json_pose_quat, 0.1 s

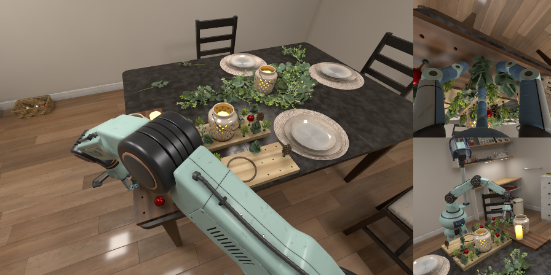R 496 334 82, 11 -24 -96, 99 -6 12, 59, tips 0 -37 146, 33 19 146, -33 19 146. Base. Head -18 48. Camera 49 186 736, 63 -21 -74, -31 -95 0
{"arm": {"position": [0.496, 0.334, 0.082], "rotation": [0.125, 0.727, 0.674, -0.043], "gripper": 0.059, "thumb": [0.000, -0.037, 0.146], "index": [0.033, 0.019, 0.146], "middle": [-0.033, 0.019, 0.146]}, "base": [0.000, 0.000, 0.000], "head": [-0.316, 0.839]}

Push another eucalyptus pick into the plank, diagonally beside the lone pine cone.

{"arm": {"position": [0.496, 0.334, 0.067], "rotation": [0.125, 0.727, 0.674, -0.042], "index": [0.032, 0.019, 0.146]}}
